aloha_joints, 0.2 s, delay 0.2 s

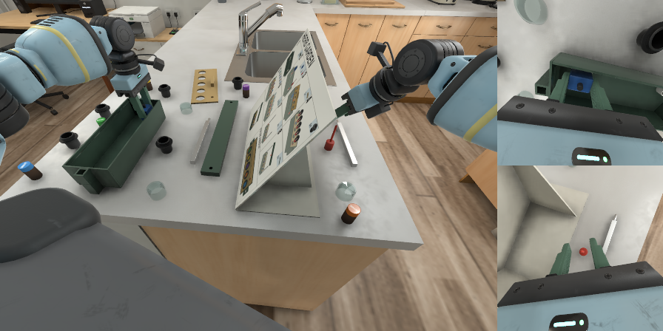R joints 116 8 -89 52 97 -57 -9, 702 24 1034, 36 47 -81, 79 -61 0, 36. L joints 116 61 -90 57 90 -91 -74, 552 576 980, 2 0 -100, -94 -34 -2, 39. Torso joints 435. Base. Head 26 47. Camera 170 35 1345, 61 30 -73, 43 -90 0
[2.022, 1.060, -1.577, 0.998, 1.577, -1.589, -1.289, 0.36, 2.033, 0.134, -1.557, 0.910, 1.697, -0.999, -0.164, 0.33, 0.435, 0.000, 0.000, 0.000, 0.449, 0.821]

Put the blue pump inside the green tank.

[2.006, 1.071, -1.639, 1.013, 1.621, -1.498, -1.295, 0.00, 1.984, 0.144, -1.563, 0.934, 1.670, -0.956, -0.162, 0.33, 0.433, 0.000, 0.000, 0.000, 0.446, 0.819]
